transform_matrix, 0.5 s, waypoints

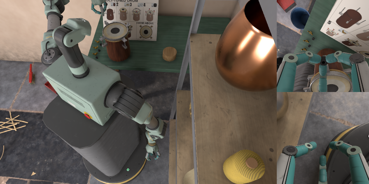R 88 -314 333, -34 -25 -91, -28 95 -15, 36, tips 0 -26 146, 22 13 147, -22 13 147. L 572 416 1013, 0 0 -100, 100 -3 0, 13, tips 0 16 132, 12 -6 132, -12 -7 132. Base. Camera -224 -478 1839, 42 33 -85, 56 -83 -4
right matrix: -0.898 -0.281 -0.337 0.088 -0.204 0.947 -0.247 -0.314 0.389 -0.153 -0.908 0.333; gripper: 0.036; thumb: 0.000 -0.026 0.146; index: 0.022 0.013 0.147; middle: -0.022 0.013 0.147
left matrix: 0.029 1.000 0.001 0.572 1.000 -0.029 0.005 0.416 0.005 0.001 -1.000 1.013; gripper: 0.013; thumb: 0.000 0.016 0.132; index: 0.012 -0.006 0.132; middle: -0.012 -0.007 0.132
base: 0.000 0.000 0.000

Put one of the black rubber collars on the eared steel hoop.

right matrix: -0.899 -0.281 -0.337 0.088 -0.204 0.947 -0.247 -0.314 0.388 -0.153 -0.909 0.333; gripper: 0.035; thumb: 0.000 -0.026 0.147; index: 0.023 0.013 0.147
left matrix: 0.273 0.962 0.001 0.606 0.962 -0.273 0.004 0.247 0.004 0.000 -1.000 1.020; gripper: 0.000; thumb: 0.000 0.012 0.130; index: 0.008 -0.004 0.129; middle: -0.008 -0.004 0.129
